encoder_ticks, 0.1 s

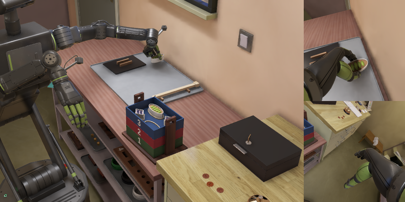R joints 93 18 -70 88 -123 96 -117, 558 -29 275, 0 0 -100, 100 0 0, 96, tips 15 -12 123, 21 106 124, 4 106 125, -13 107 122, -28 104 102. L joints 118 120 -115 73 42 -92 144, 49 820 59, 17 41 -89, 99 -6 16, 38, tips 15 -20 125, 23 -73 125, 6 -74 125, -10 -42 57, -22 -41 52. Torso joints 367. Base. Camera 1657 -608 1108, -64 55 -54, 65 76 0
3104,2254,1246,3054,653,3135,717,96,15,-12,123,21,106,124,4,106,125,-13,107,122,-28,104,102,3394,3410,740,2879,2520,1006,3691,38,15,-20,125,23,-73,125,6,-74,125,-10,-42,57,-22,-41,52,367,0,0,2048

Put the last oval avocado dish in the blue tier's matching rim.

3104,2254,1246,3054,653,3135,718,96,15,-12,123,21,106,124,4,106,125,-13,107,122,-28,104,102,3396,3378,726,2935,2533,981,3708,24,16,-34,122,23,-65,124,6,-66,123,-11,-43,56,-21,-41,52,367,0,0,2048
